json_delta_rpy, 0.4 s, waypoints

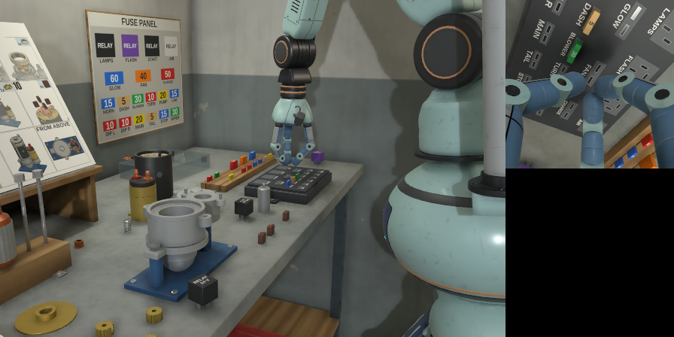R 326 -156 72, 1 0 -100, 100 1 1, 8, tips 0 -13 144, 8 9 144, -9 9 144. Base. Camera -36 836 329, 41 -88 -26, -91 -42 0

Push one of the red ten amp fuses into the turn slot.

{"arm": {"position": {"x": 84.4, "y": -40.1, "z": 0.3}, "rotation": {"roll": 0.0, "pitch": 0.1, "yaw": 0.0}, "grip": 0.13, "thumb": {"thumb_x": 0.0, "thumb_y": -4.0, "thumb_z": 2.0}, "index": {"index_x": 7.4, "index_y": 0.8, "index_z": 1.8}, "middle": {"middle_x": -6.6, "middle_y": 0.9, "middle_z": 2.2}}}
